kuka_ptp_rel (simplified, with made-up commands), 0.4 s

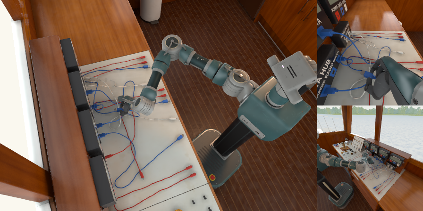R joints 87 77 -98 107 -128 95 -8, 490 -476 904, 54 -15 -83, -58 -78 -23, 5, tips 18 33 106, 18 59 108, 7 45 63, -10 43 56, -22 42 51. Torso joints 645. Base. Camera 745 -9 1985, -35 -30 -89, -76 64 8

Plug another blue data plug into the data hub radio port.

PTP_REL {A1 -0.58, A2 -6.73, A3 -4.53, A4 -13.42, A5 -8.87, A6 -8.77, A7 -16.18}
GRIP(0.0)
